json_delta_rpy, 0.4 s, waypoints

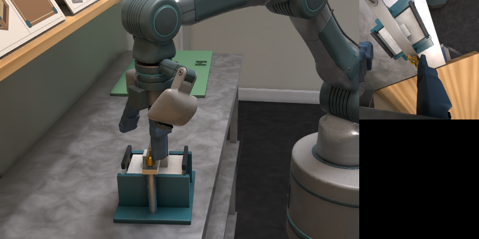R 286 591 147, 0 -1 -100, -90 43 -1, 90. Base. Camera -119 1296 574, 41 -81 -41, -90 -44 -2

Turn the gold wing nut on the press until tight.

{"arm": {"position": {"x": 38.7, "y": 17.6, "z": -1.7}, "rotation": {"roll": 0.4, "pitch": 0.3, "yaw": 9.6}}, "base": {"forward": -0.1, "left": 0.0, "turn_left": 0.0}}
